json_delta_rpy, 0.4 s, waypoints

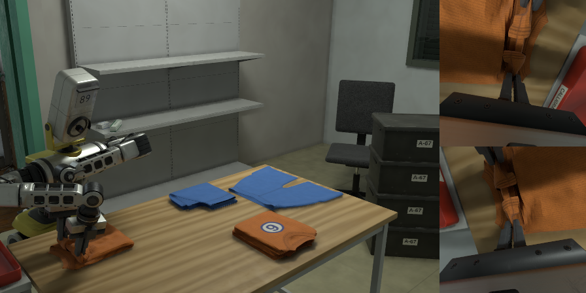R 383 -246 43, -29 -9 -95, 26 95 -17, 6. L 258 -215 43, 2 -19 -98, -26 -95 18, 6. Base. Camera 1437 -1025 778, -54 79 -30, 83 56 0

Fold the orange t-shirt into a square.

{"right": {"position": {"x": 0.5, "y": 6.7, "z": 23.7}, "rotation": {"roll": -0.2, "pitch": -0.2, "yaw": 0.0}}, "left": {"position": {"x": 1.8, "y": 6.7, "z": 24.5}, "rotation": {"roll": -0.1, "pitch": 0.0, "yaw": 0.0}}}
